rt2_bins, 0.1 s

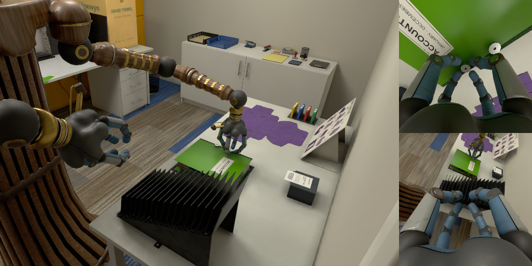R 533 -142 469, 14 78 -61, 86 -40 -31, 28, tips 0 -23 178, 24 1 179, 0 24 179, -24 0 179. L 705 528 81, 0 0 -100, -99 11 0, 34, tips 0 27 179, 27 0 179, 0 -27 178, -27 0 178. Base. Camera 921 -642 896, -27 81 -53, 94 35 6

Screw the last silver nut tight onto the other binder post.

0 128 128 128 128 128 128 219 128 128 128 128 128 128 128 128 128 128 128 128 128 128 128 128 128 166 209 128 128 128 128 128 128 128 128 128 128 128 128 128 128 128
